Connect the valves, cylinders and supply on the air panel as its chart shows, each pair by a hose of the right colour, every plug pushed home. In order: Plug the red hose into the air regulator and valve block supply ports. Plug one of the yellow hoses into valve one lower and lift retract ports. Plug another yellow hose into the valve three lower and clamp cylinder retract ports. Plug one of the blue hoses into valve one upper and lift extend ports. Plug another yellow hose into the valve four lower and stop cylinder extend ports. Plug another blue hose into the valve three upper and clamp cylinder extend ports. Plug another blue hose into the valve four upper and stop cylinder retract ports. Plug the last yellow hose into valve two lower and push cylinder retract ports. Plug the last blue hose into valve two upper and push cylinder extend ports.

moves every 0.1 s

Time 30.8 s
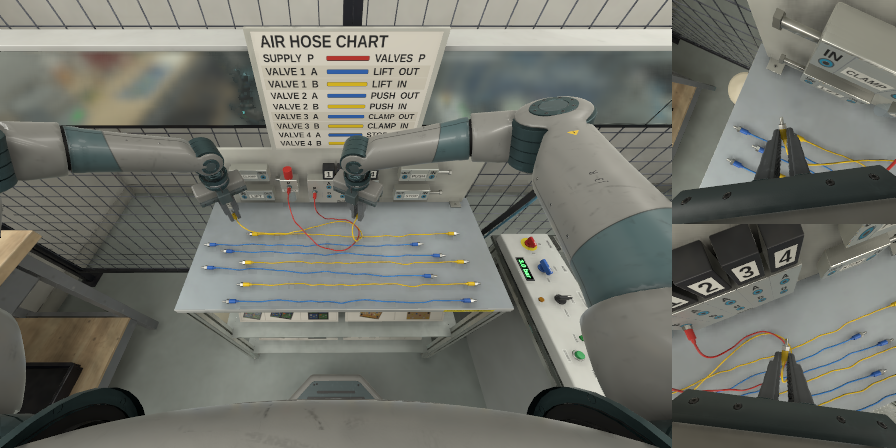C553 R514659375507599513588499453011e585560338 L416663379493599511586500552011e371553316 E500553

R452491503500478500500 L501500517500521500500
R456493509500478501500 L501500517500521500500
R463496520500478501500 L501500517501521500500e509503507
R469500529501478501500 L502501517501520500500
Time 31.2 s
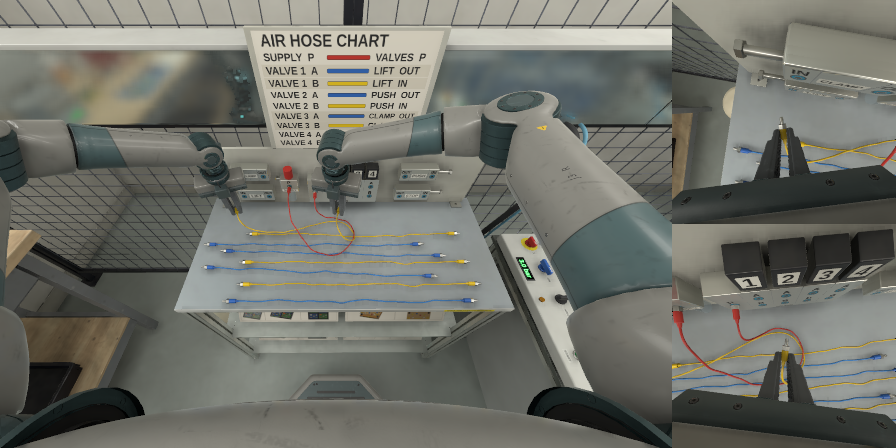C553 R501657378504599514597499475011e573560340 L416664384496599512595500532011e373554318 E500553

R475505537501478501500 L502501517501520500500
R480511539501480500500 L502502516500520500500
R488520531501486500500 L501504515500518500500
R494526520501492500500 L501506514500514500500
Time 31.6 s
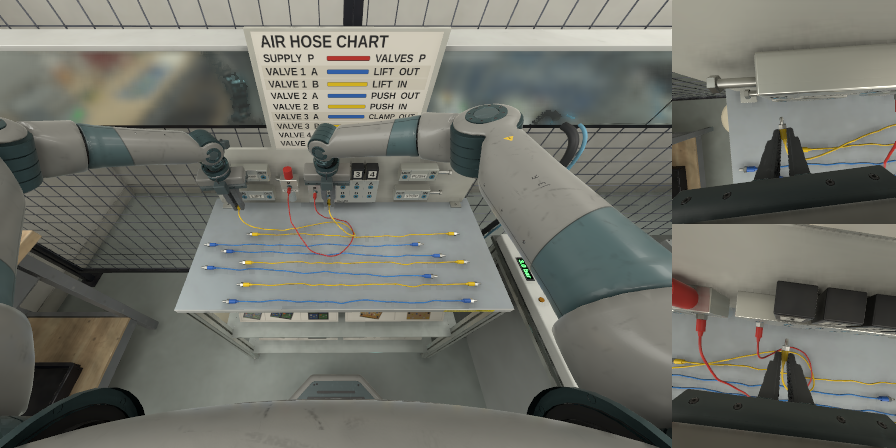C553 R493662391501599514600500499011e563565340 L416666391499599512600500507011e376556319 E500553

R499526510 L501508511501509500500
R501519504 L501509507501505500500
R502511501
hold
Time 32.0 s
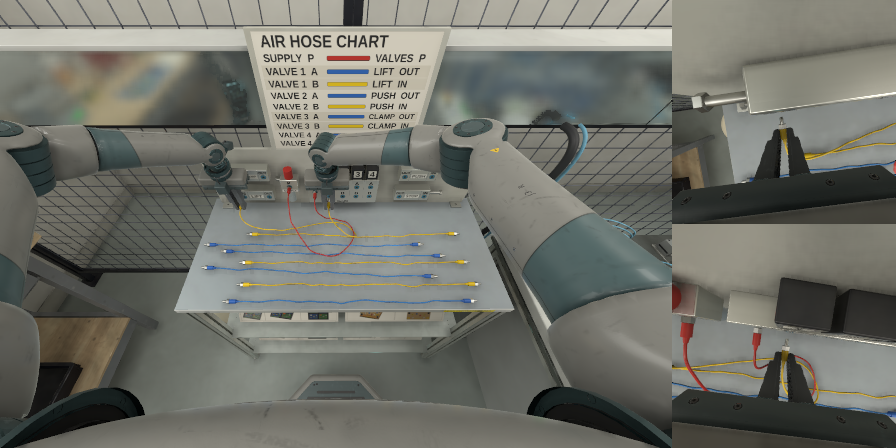C553 R493668394500599515600500501011e559571339 L416669394500599513600500501011e377559320 E500553

R501501499 L501500499
hold
hold
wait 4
R502499498 L502498499
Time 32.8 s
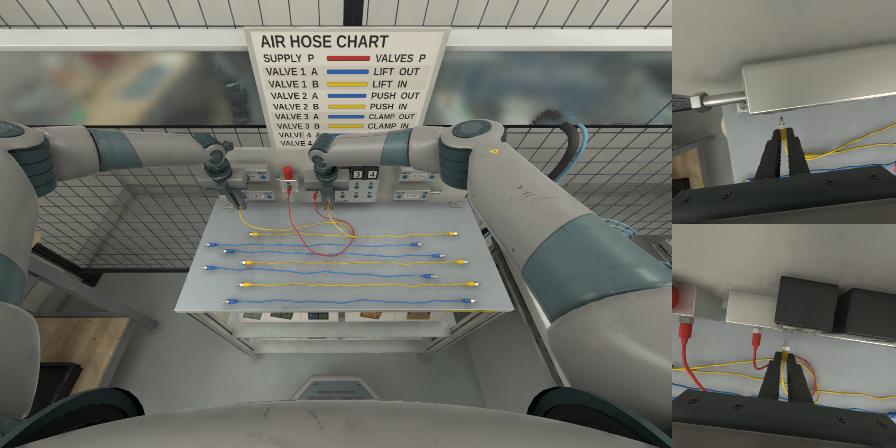C553 R493669394500599515600500500011e559571339 L416669394500599513600500501011e378560321 E500553

hold
hold
hold
hold
R502498501 L502498501499501501500
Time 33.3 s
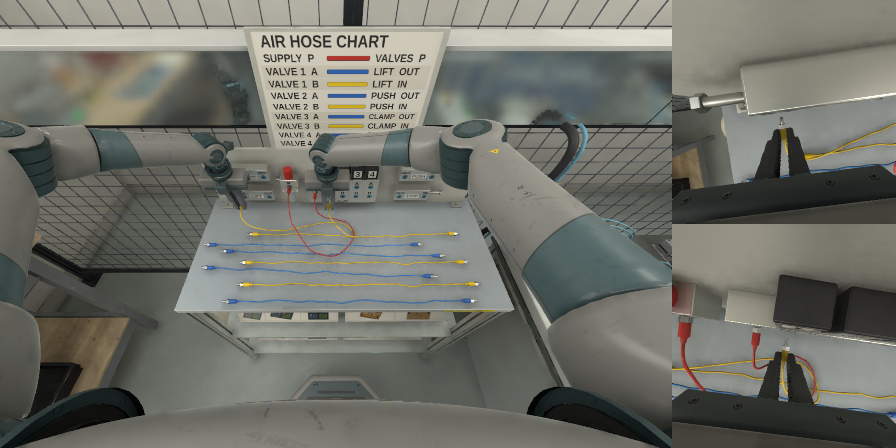C553 R493669394500599515600500500011e560571339 L417669394500599513600500501011e378560321 E500553

R502498504499500500500 L502497503
R502498506 L502498506
R502498508 L501498508
R501498510e488502500 L501499510
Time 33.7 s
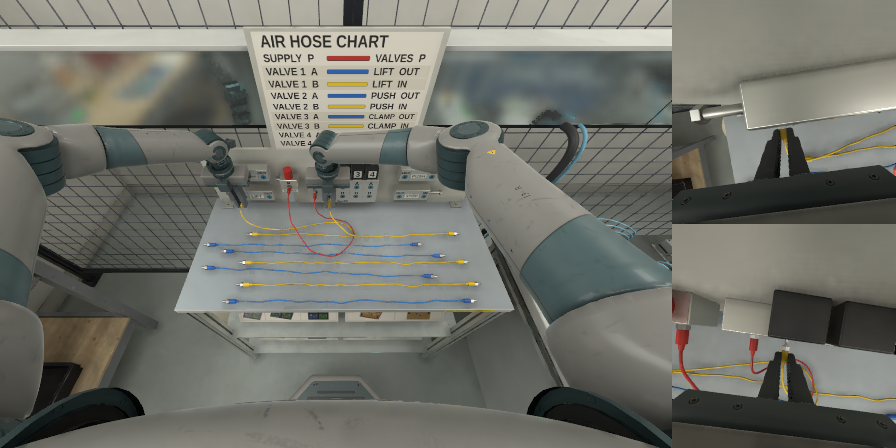C553 R493668396500599514600499500011e558572339 L417668396500599512600500500011e380560322 E500553

R500498512e487502499 L501498512
R500498514e484504499 L501499514
R501498520e484505498 L502498517
R501499520 L502498516
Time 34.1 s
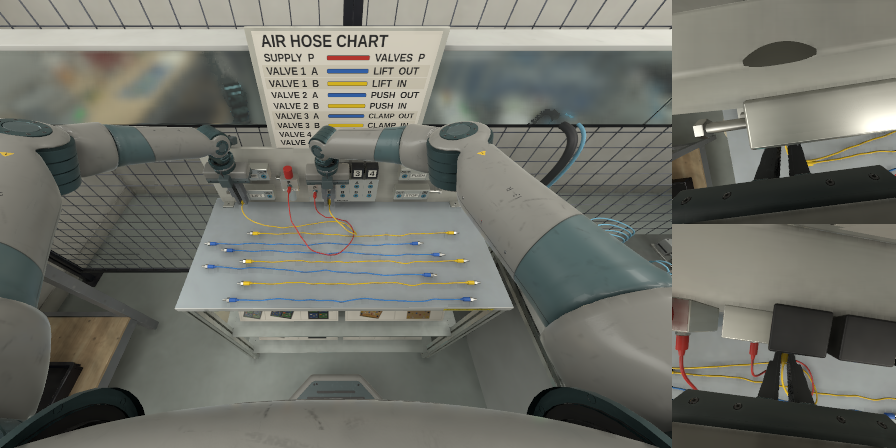C553 R493668400501599510600499500012e554572341 L417668401499599511600501501011e384562326 E500553

L502498512
R501500513 L502498507
R501500509 L502498502
R501500506 L502498499e494493496
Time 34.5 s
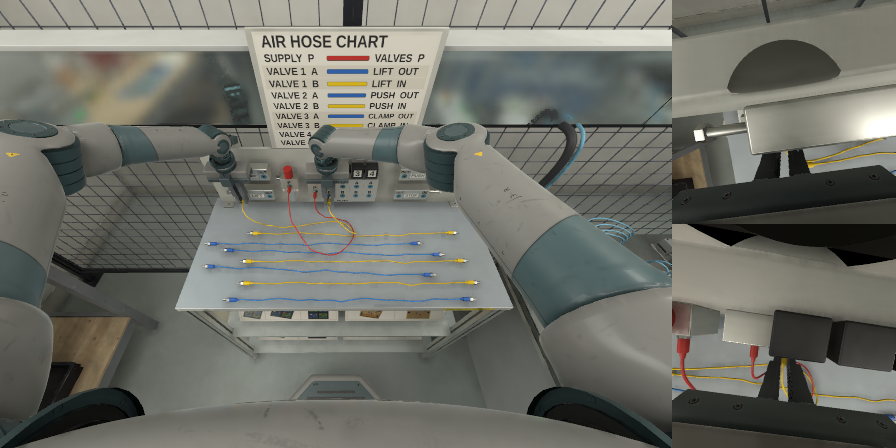C553 R493668401501599512600499500011e553572341 L417668402499599511600501501011e385563327 E500553

R502500503 L502498497
L502498497
L502498497
hold
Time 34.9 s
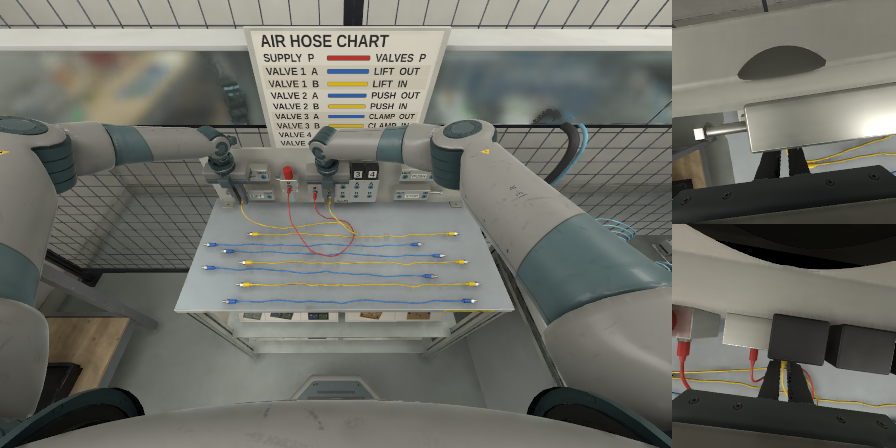C553 R493668400500599514600500501011e556571339 L417669400499599512600501501011e383561324 E500553

hold
L502498497500501500514
L502498497500501500510
hold
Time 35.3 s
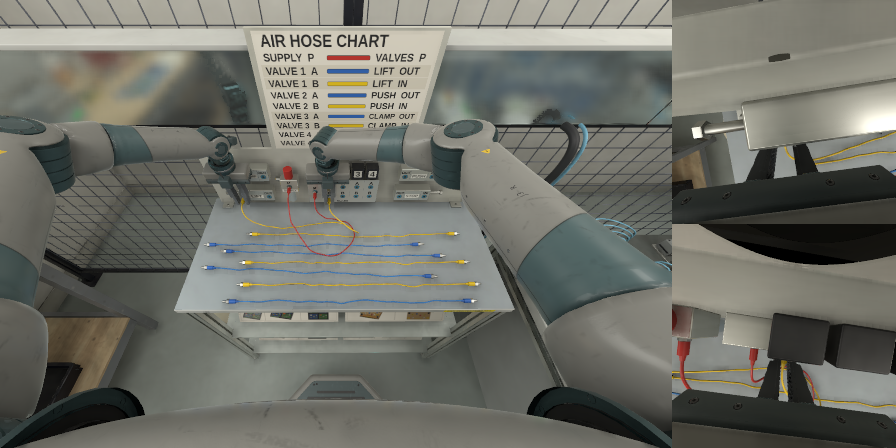C553 R493668399500599514600500501011e556571339 L417668399500599512600501500021e383560324 E500553

hold
R502500496 L501498499
R502500491
R502500484
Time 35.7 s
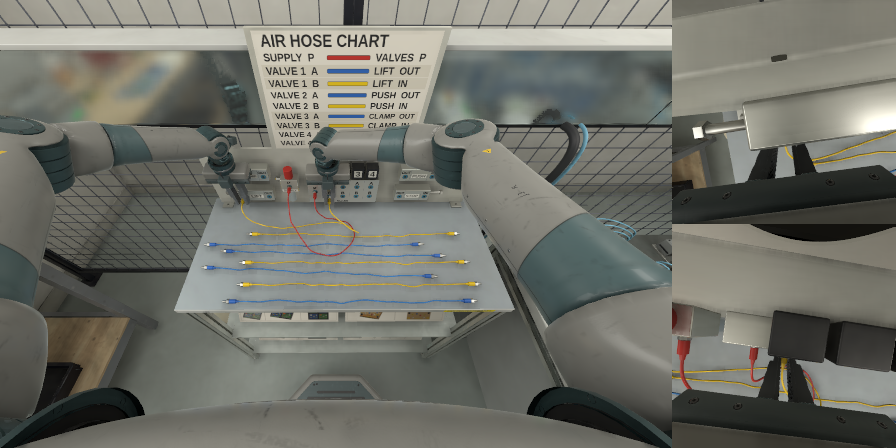C553 R493668399500599515600500501011e556571339 L417668399500599512600500500021e383560323 E500553

R502500481
R502500482
R501499488
hold
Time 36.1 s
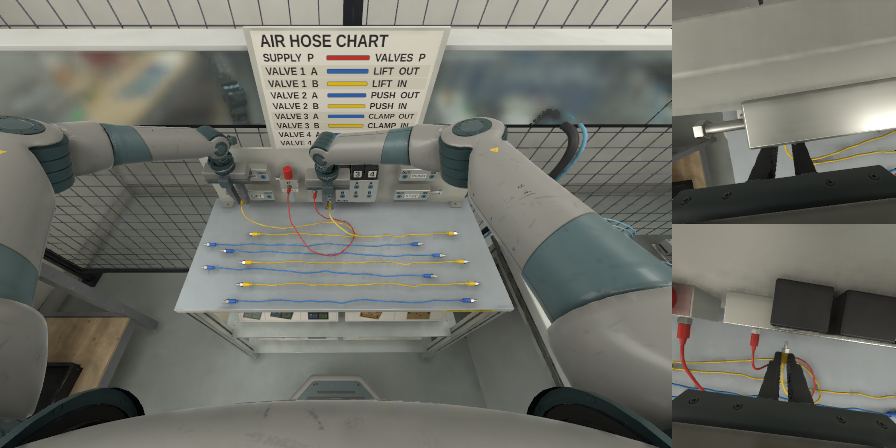C553 R493668394500599514600500500011e559570340 L417668399500599512600500500021e382560324 E500553

R501499497
hold
hold
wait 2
R501498503499500501500
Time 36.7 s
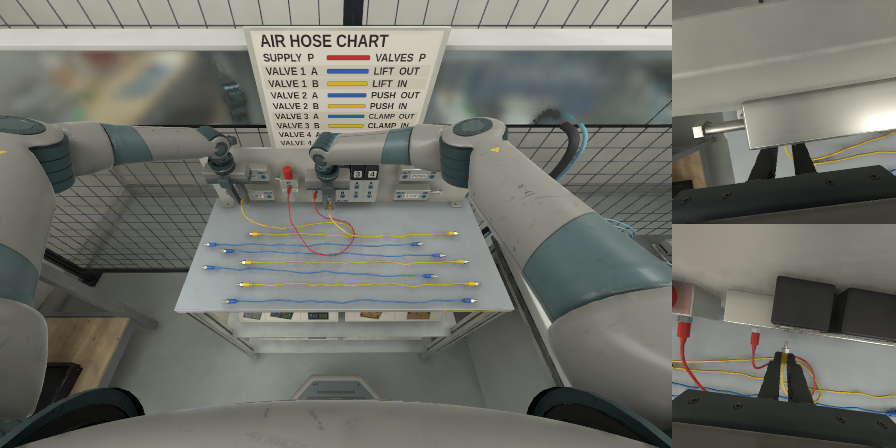C553 R493668394500599514600500501011e559570339 L417668399500599512600500500021e382560324 E500553

R501497507
R500497510
R500498510
R500498511
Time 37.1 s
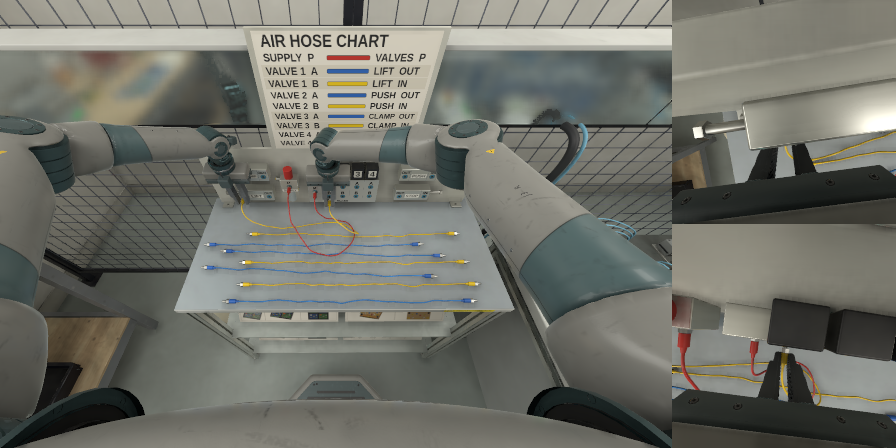C553 R493668397500599513600500500011e558571339 L417668399500599512600500500021e382560324 E500553

R501498512
R501498514
R501499516
R501499514
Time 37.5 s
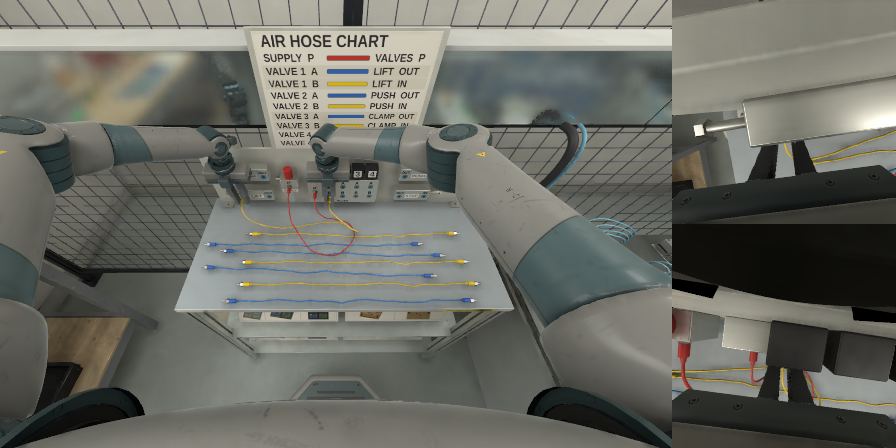C553 R493668400500599511600500501011e554573339 L417668400500599512600500500021e382561324 E500553

hold
R502499505
R502499501
R502499499e504496501
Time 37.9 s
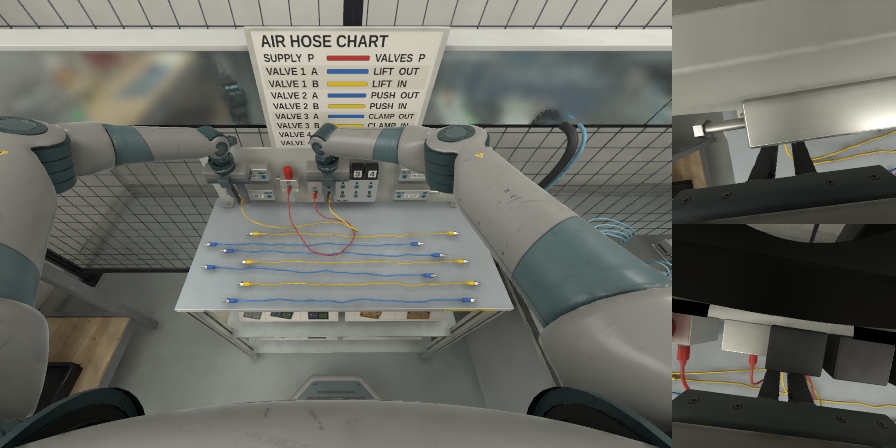C553 R493668402500599512600500500011e553573339 L417668400500599512600500500021e383561325 E500553

R502499496
hold
hold
R501498496
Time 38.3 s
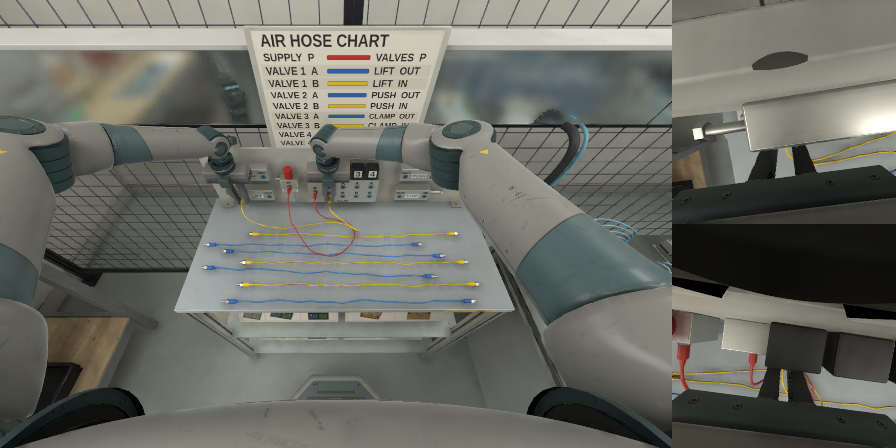C553 R493668400500599513600500501011e555571339 L417668399500599512600500500021e383560323 E500553

hold
hold
R501498496500500500514
R501498496500500500510
hold
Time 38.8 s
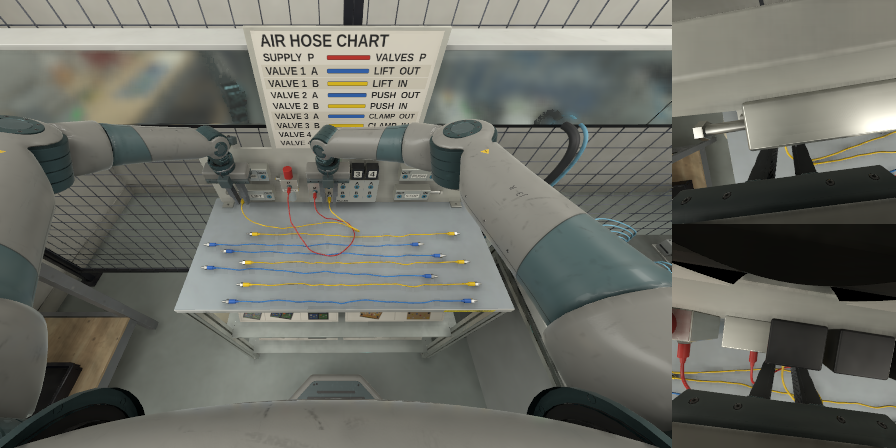C553 R493667400500599514600500501024e555571339 L417668399500599512600500500021e382560323 E500553

hold
R501498499
R501492498
R501482497
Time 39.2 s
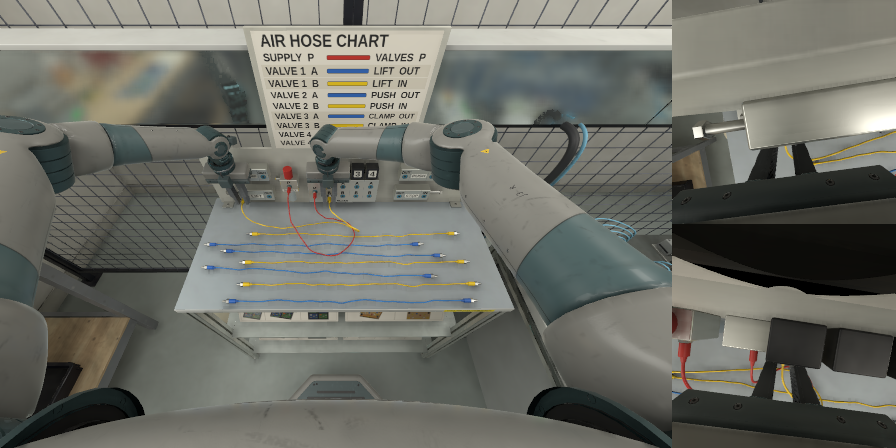C553 R493667400500599513600500501021e555571339 L417668399500599512600500500021e382560324 E500553

R501469495
R498461493
R487465495500500503500
R474478496500500505500e488493500
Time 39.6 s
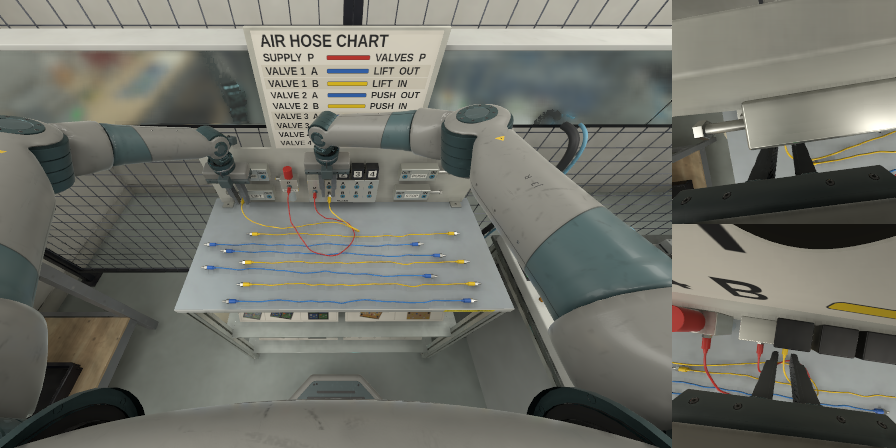C553 R492656399499599514600501501021e558564340 L417668399500599512600500500021e382560324 E500553

R468494499500500507500e480504499
R470506501500500506500
R481515502500500504500
R490518502
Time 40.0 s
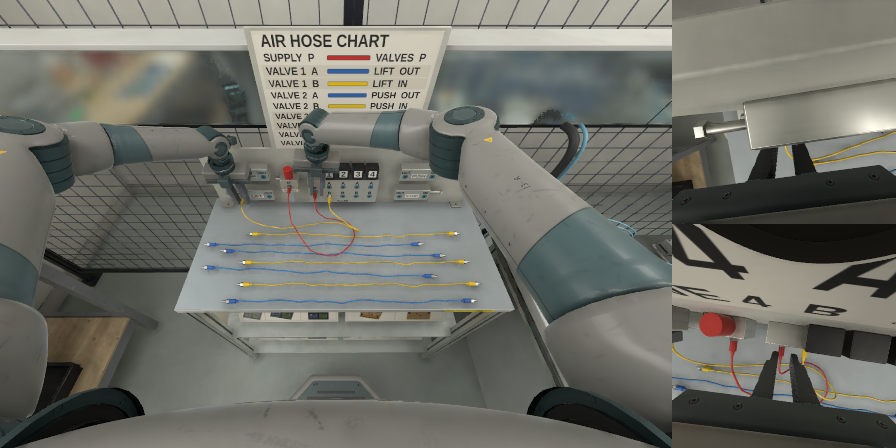C553 R482657399492599513600508501021e553566340 L417668399500599512600500500021e383560324 E500553

R497517501
R499514500
hold
hold
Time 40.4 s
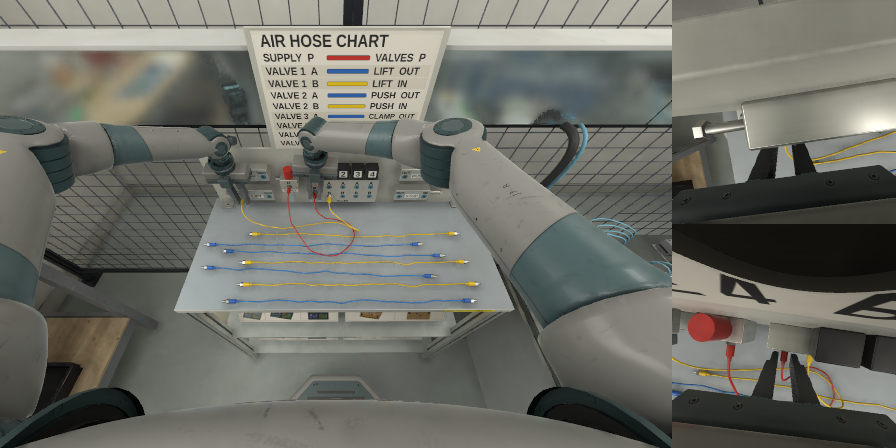C553 R480662400492599513600508501021e550570339 L417668399500599512600500500021e382560324 E500553

R501500499
hold
R502499499500500500479 L501499498500500500479
hold
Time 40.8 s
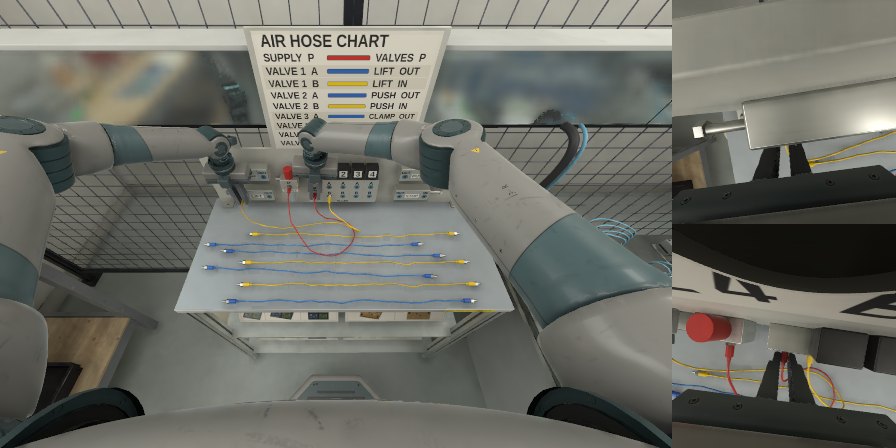C553 R481662400492599513600508501012e550570339 L417668399500599512600500500012e382560324 E500553

hold
hold
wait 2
R501498506 L502498507
R501498512 L502498513500500500500
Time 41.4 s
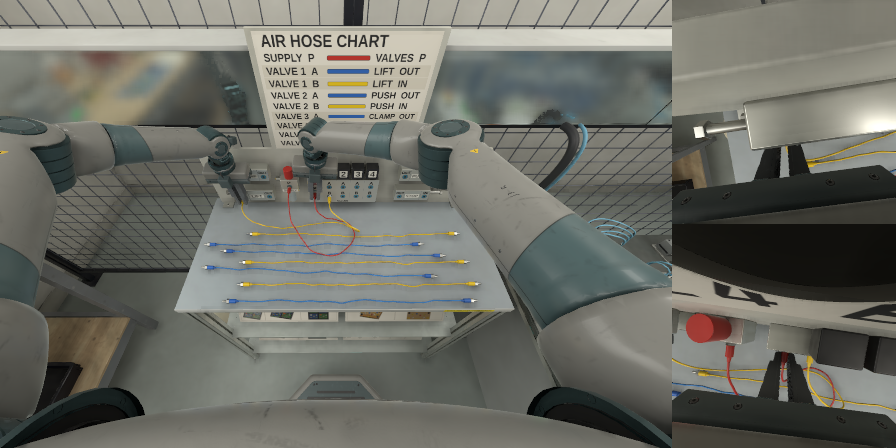C553 R481662401492599512600508501011e549571339 L417668400499599511600501500011e383561324 E500553

R501498513 L502498515
L502498513
R501499508503500501500 L502499508
R501499503 L502499504
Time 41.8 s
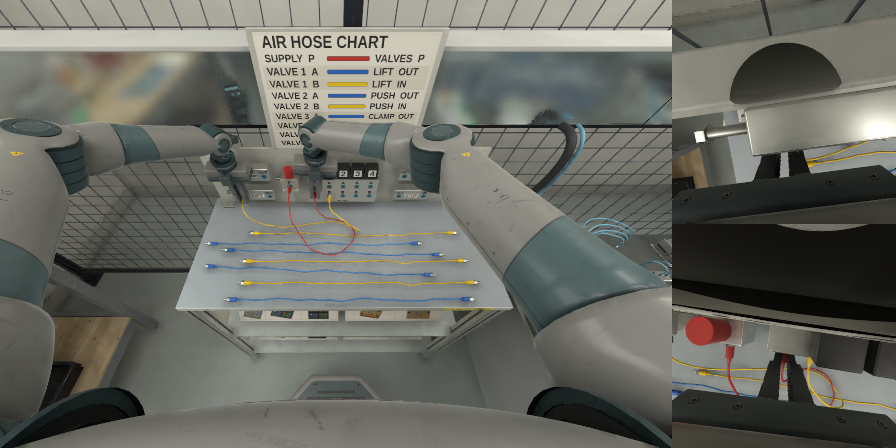C553 R481662403492599511600508501011e546572340 L417668402499599510600501500011e386563328 E500553

R501499499 L502499500
R501499496 L502499497
R501499496 L502499497
hold
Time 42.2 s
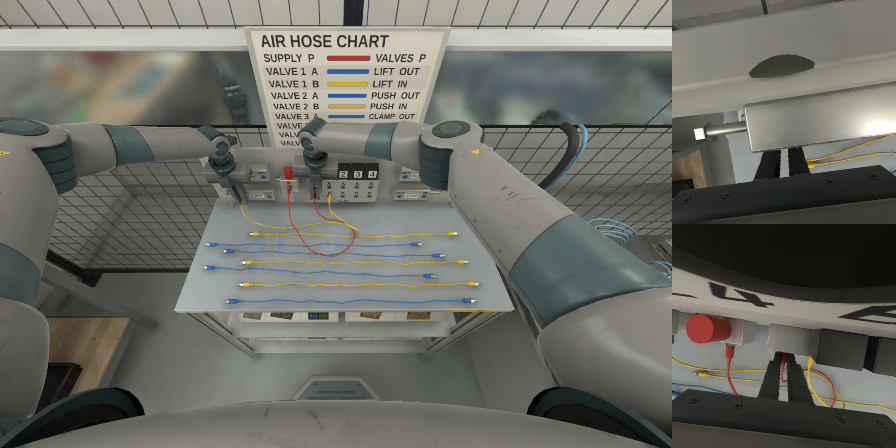C553 R481662400491599513600509501011e550571339 L417668400499599512600501500011e383561324 E500553

hold
hold
R502498497500500500514 L502498498501500499514
R502498497500500500510 L502498498500500499510
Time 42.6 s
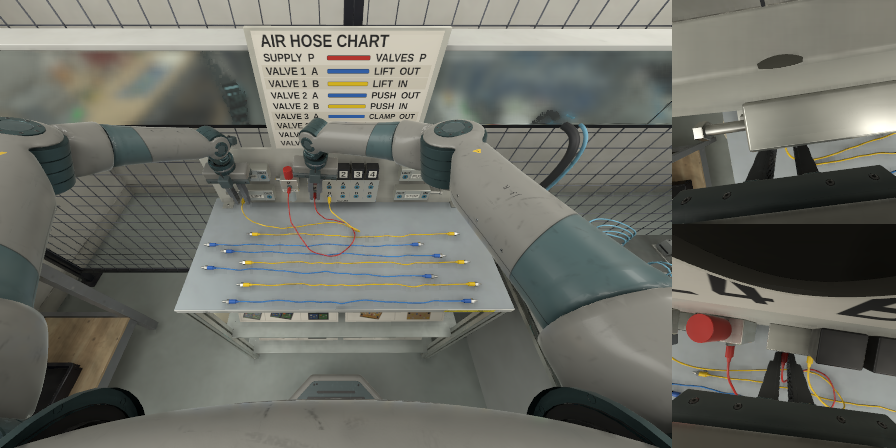C553 R481662400491599514600509501011e551571339 L417668399500599512600500500025e383561323 E500553

L501498498500500500500
hold
R500498497 L501498498
R501492494e500494501 L501492495500499500500
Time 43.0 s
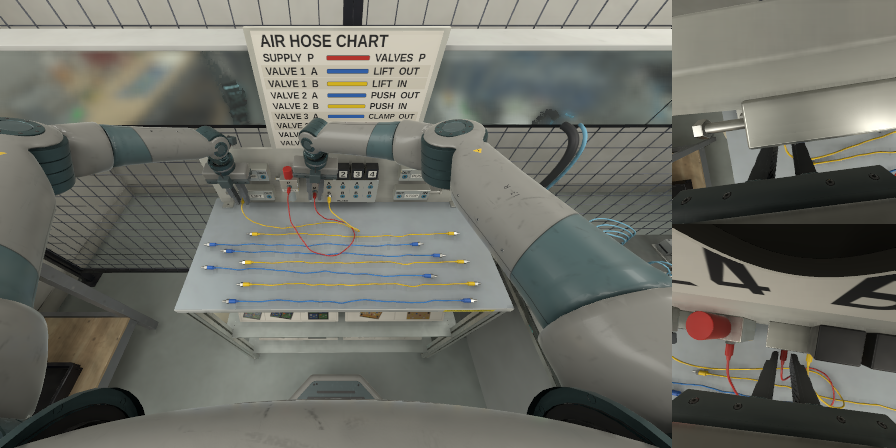C553 R481662399491599514600509501021e551571339 L417668399500599512600500500021e382561323 E500553

R503485488500502500500 L501484491500498500500
R511478477500506500500 L501475485501493500500e490482495
R520478465500511499500 L501471480501488500500
R530481456500516499500 L502471478500482500500
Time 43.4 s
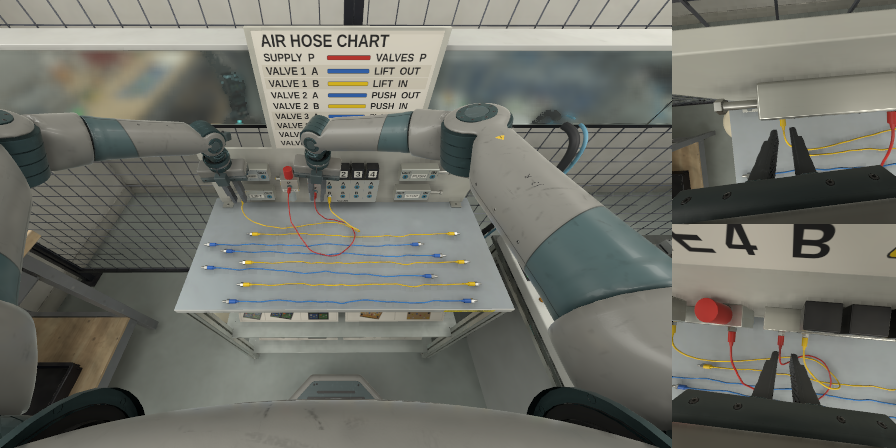C553 R483657393493599514600508495021e558565340 L417662395499599513600500507021e378555321 E500553

R537486453500520499500 L503474477500479500500
R546492460499523499500e544486498 L502476478499478500500
R553497470499523499503e544489496 L502477479500478500500
R560502481499524499500e545495493 L502477479500478500500e496484496
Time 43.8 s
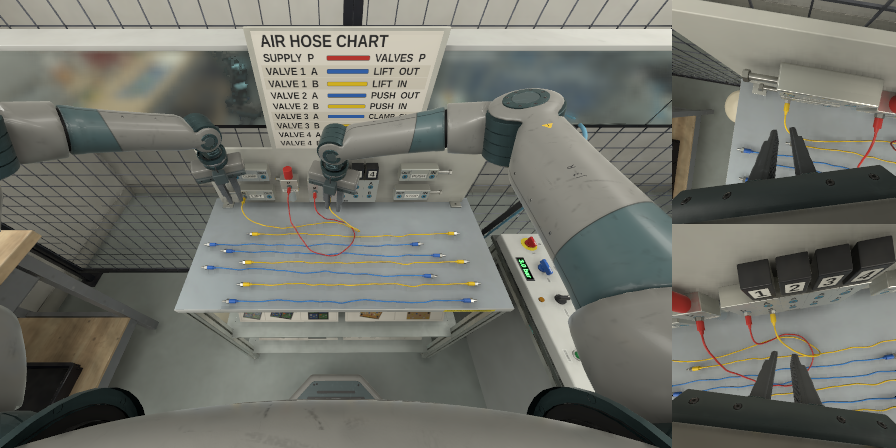C553 R499653380498599516594507468024e574559340 L417653388495599513594500535021e374549318 E500553

R565505489498523499500e546499491 L503478478500477500500e496485496
R568506494498523499500e546501489 L503477479500477500500e498483497
R569507496499523499504e545503488 L503480479499477500500e497489497
R568507497499523498500e543503486 L505485482499478501500e501493500
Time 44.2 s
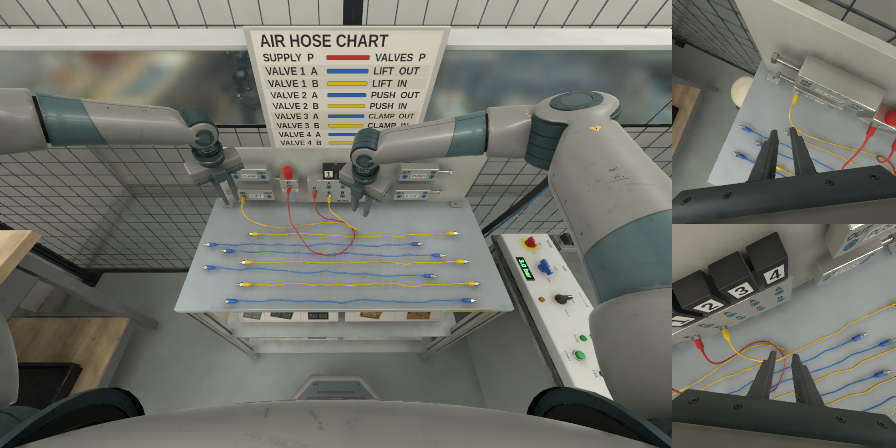C553 R521655378503599515582506444028e590558336 L418646381492599511581500558021e371543316 E500553

R568508498499523498500e542503485 L508492484499478500505e505495504
R568508498499523499500e541503483 L511502488500478500500e510501508
R569508498499523499504e540503482 L513511490500477500503
R568507497499523499500e540503480 L515518493500477501500
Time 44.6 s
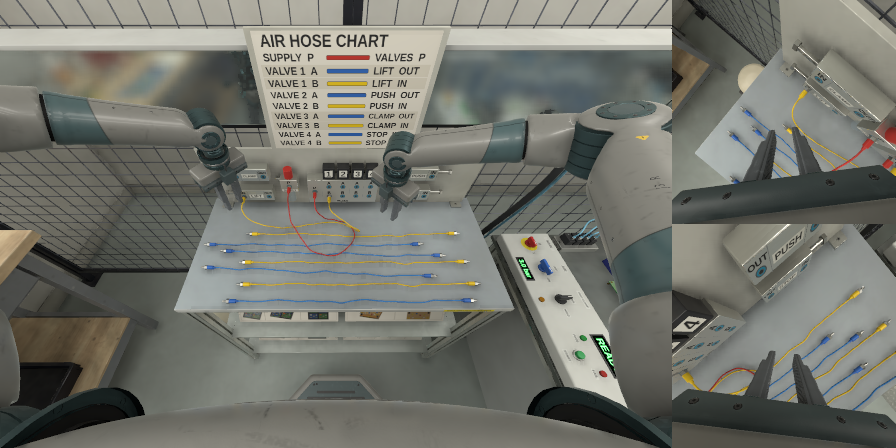C553 R544658378508599512564504424032e605558331 L421647377490599508563500578029e373542317 E500553

R568507497499523499500e535504481 L516521494500477501504
R568507497499523499500e534504480 L517523495500478500500
R568507497499523499504e534504478 L517523495500478500503
R567507497499523499500e532505478 L516525495500478500500
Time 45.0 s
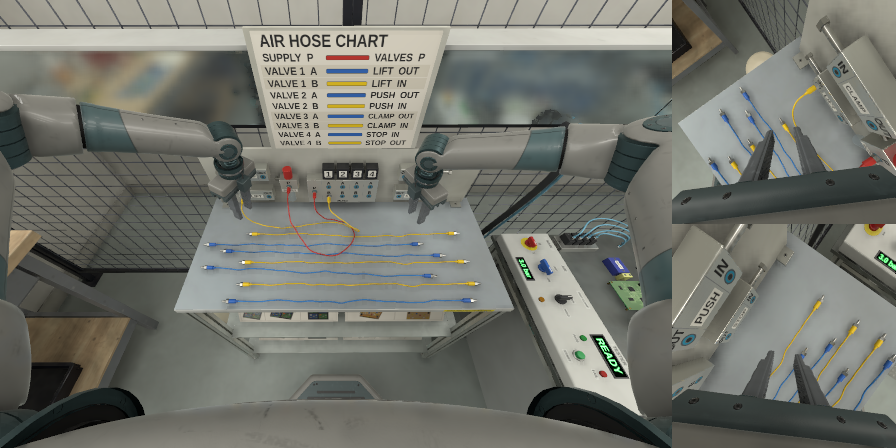C553 R567661377511599508541503409036e618559323 L427655376487599505540501592036e378547322 E500553

R567507497499523499500e528506479 L514525496501477500500
R566509497498522499500e524505481 L511528496501478500500
R563512498498522499503e519506484 L508530497501479500503
R553519498499520500500 L504531498500481500500
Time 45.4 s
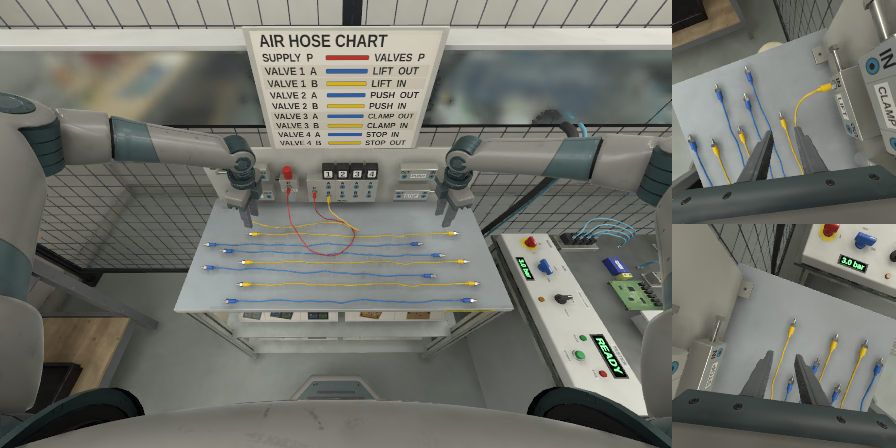C553 R589665377513599503516500401039e628560316 L430665375486599502516501599039e384553326 E500553

R540524498500517500500 L501529499500484500500
R525523498500512500500 L500522499500488500500
R514519498500508499500 L499515499501492500500
R506510499 L499507499501495500500
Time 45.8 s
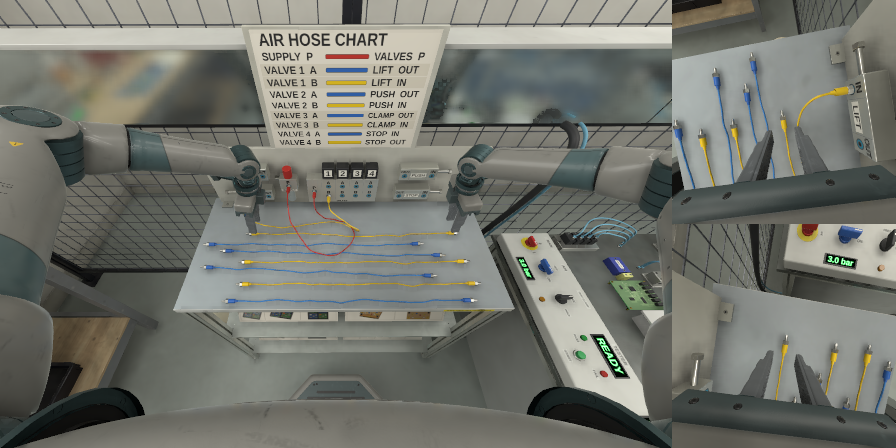C553 R597672377513599500503500400039e630564313 L430672375486599500502501600039e386559327 E500553

L499503499
hold
hold
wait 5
R498499499 L498499499
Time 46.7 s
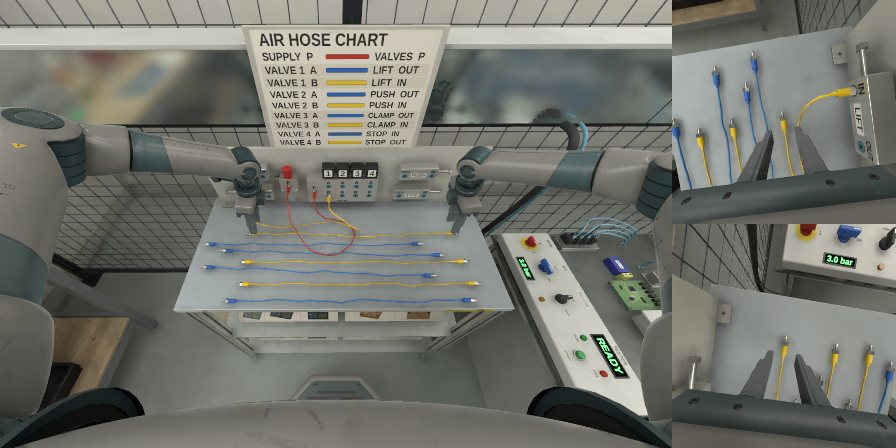C553 R598673377514599500502500400039e630565313 L430673375486599500500500600039e387559327 E500553

hold
hold
hold
hold
R500506499500501500489 L498507498500500500489
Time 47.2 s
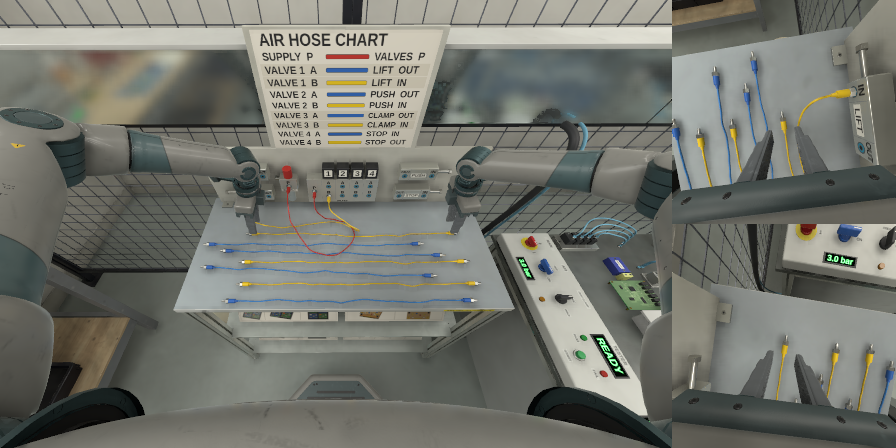C553 R597673377514599500502500400039e630565313 L430673375486599500500500600039e386559327 E500553

R501514499500502500483 L496515499500500499483
R502522499 L495523499
R503525499 L495526499e509517503
R503522499 L496523499e509515503
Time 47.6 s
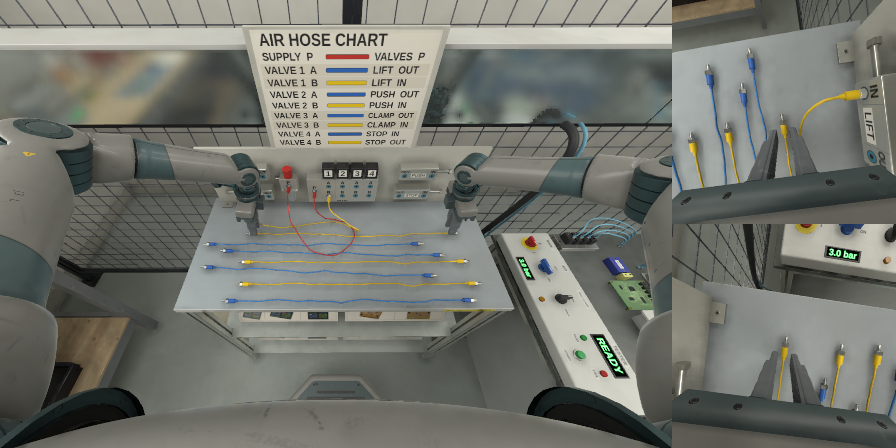C553 R598680377514599500500500400022e628569314 L429679375486599499500501600022e387564327 E500553

R502516499 L497517499
L498510498
R500503498
hold
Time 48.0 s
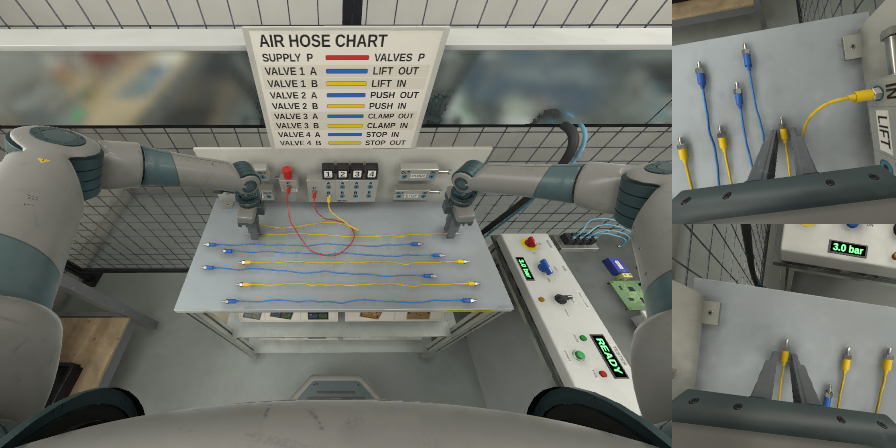C553 R599684377514599500500500400022e627572314 L428684375486599500500500600022e388567327 E500553

hold
R500499499500500500478 L500499499500500500478
hold
hold
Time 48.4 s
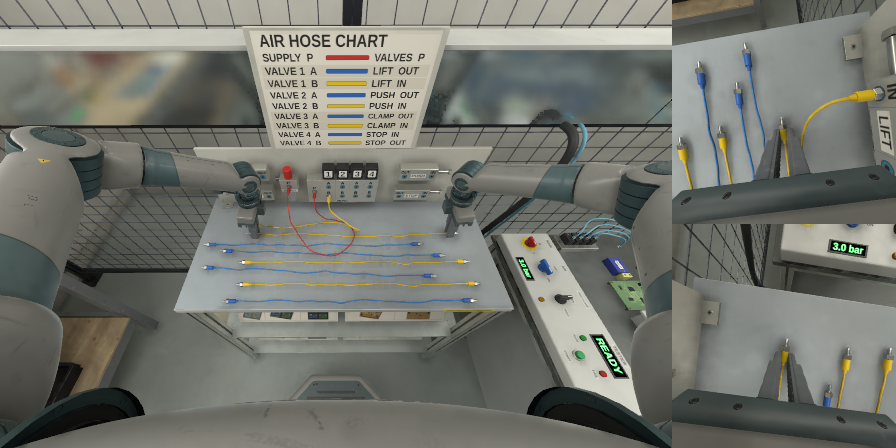C553 R599684377514599500500500400011e627572314 L428684375486599500500500600011e388567327 E500553

hold
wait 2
R498490499500499500500 L501491499500501500500
R495481499500497500500 L502481499500504500500
R486471498500492500500e500483504 L503469499500509500500
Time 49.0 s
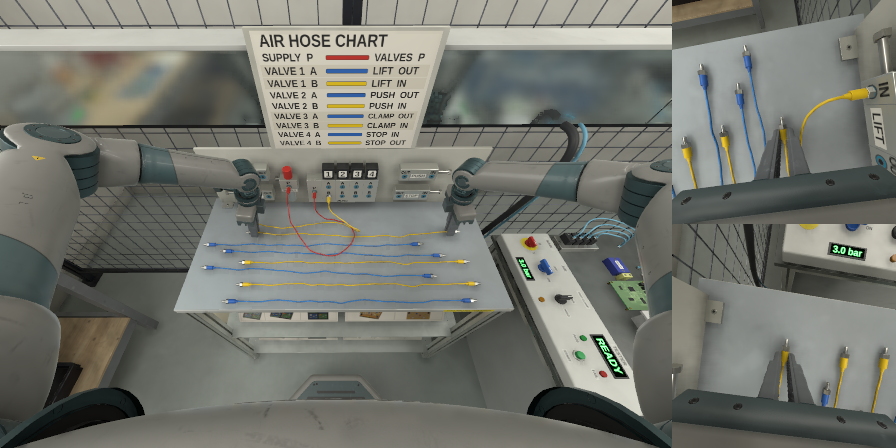C553 R598681377514599500502500400011e628571314 L428681375486599500503500600011e387565326 E500553

R477467496500486500500 L503462498500514500500
R467467496500482500500 L503459498500518499500
R461471495500479500500 L502459498500520499500e490475496
R456476496499478500500 L501460498500522499500e491473496
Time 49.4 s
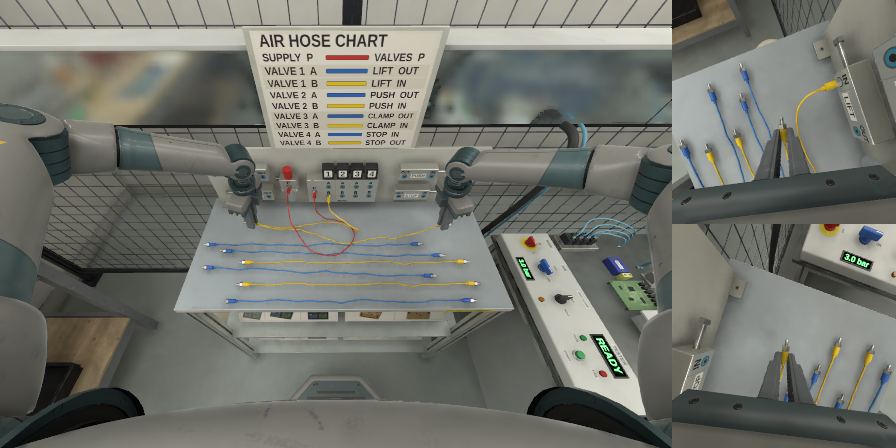C553 R587671376513599504523500403011e628564316 L429668375487599503524500597011e383557325 E500553

R454481497499477500500 L502461498499523499500
R452485498499477501500 L502461497499523499500
R451489498500477501500 L502461497499522500500
R450492498500477501500e475498518 L502460497500522500500
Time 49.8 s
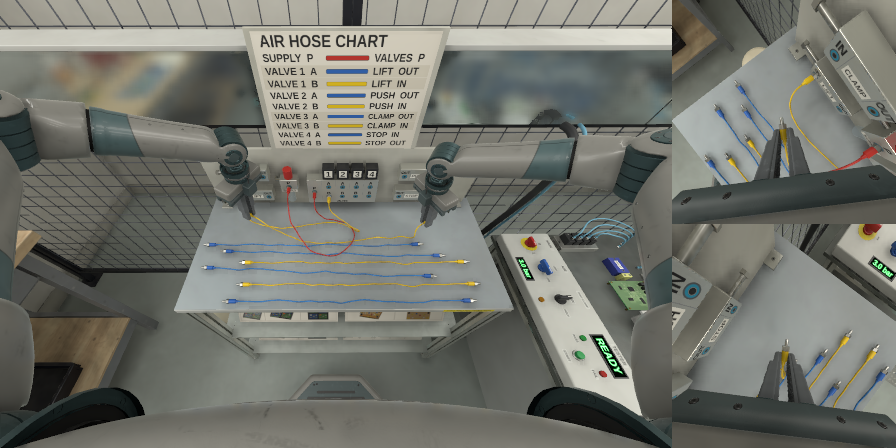C553 R571666375512599506548500412011e622562320 L430655375489599506549500587011e380548323 E500553

R450493498500477501500e473496519 L501460498500522500500
R450494499500477501500 L501461498499523499500
R450494499500477501500 L499464498499523499500
R450494499500477500500 L495469498499522499500e491483491
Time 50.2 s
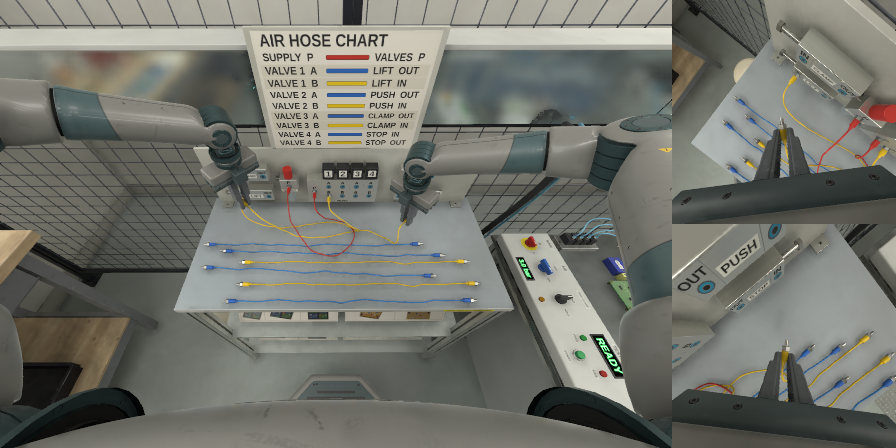C553 R554664375509599509570500429011e614561326 L430642374492599508570500571011e376541319 E500553

R450494499500477500500 L489476498499522500500
R450494499500477500500 L481485498500522500500
R450494499500477501500e466499516 L474494499499523500500
R451495500500477501500 L472500504500523500500
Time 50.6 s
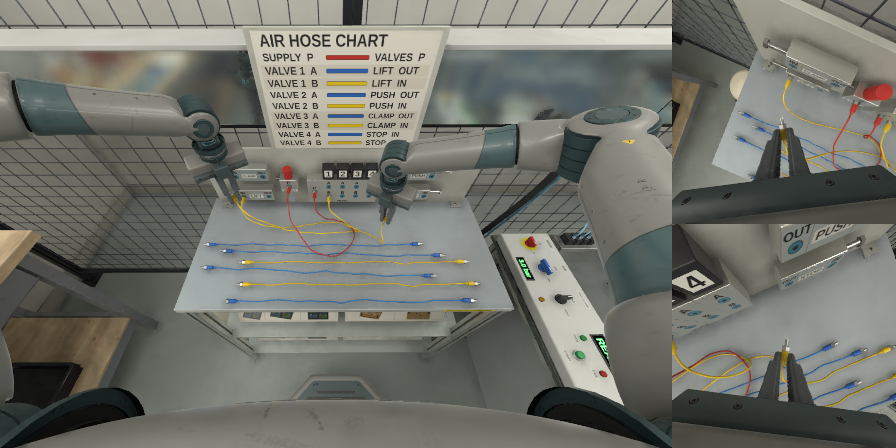C553 R539663375507599510585500447011e603561331 L425638374494599509585500553011e370538315 E500553

R453495503500477501500 L474504509499522500500
R458497510500477500500 L480505517500522500500
R464499518500477500500 L486504524500522500500
R472501528500478501500 L492504530500523500500
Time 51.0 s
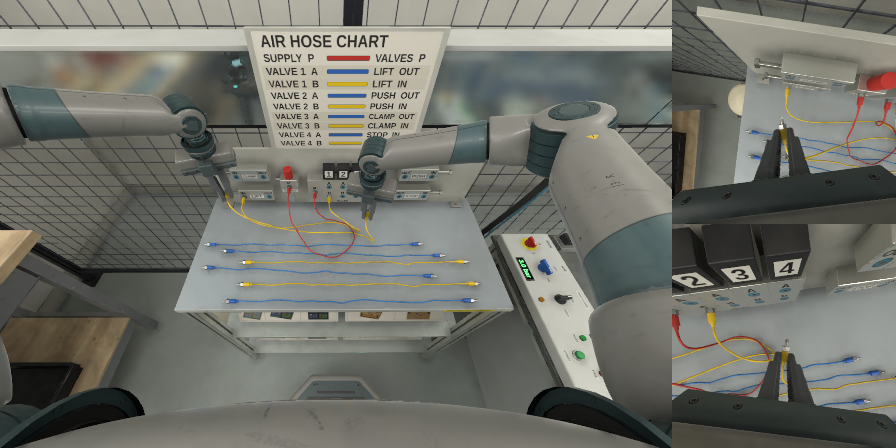C553 R523662379503599512597500475011e593561336 L417640381498600509596500526011e368540313 E500553

R478503535500478501500 L496504533500522500500
R483506537500480501500e469510507 L499505532500520500500
R487510533501484500500 L500508528500516500500
R493513523501489500500 L500510521501511500500
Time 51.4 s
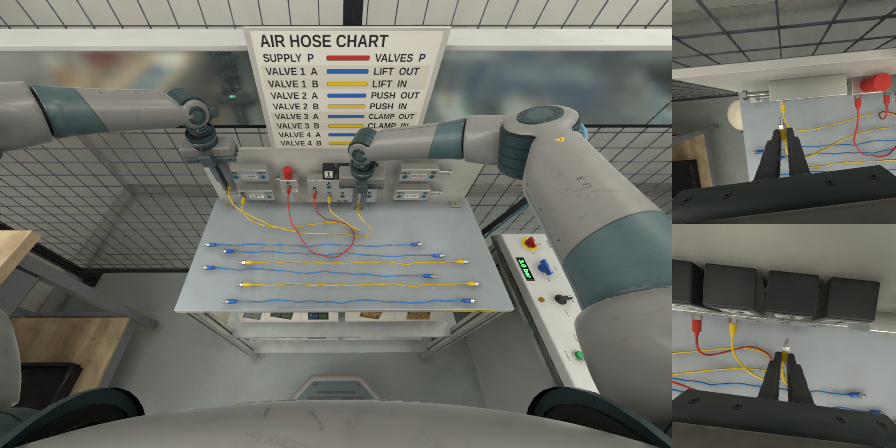C553 R517665391500599511600500497011e583564338 L416642391500600508600499504011e373544317 E500553

R497512513 L500510512501506501500
R500508506 L501506506
hold
hold
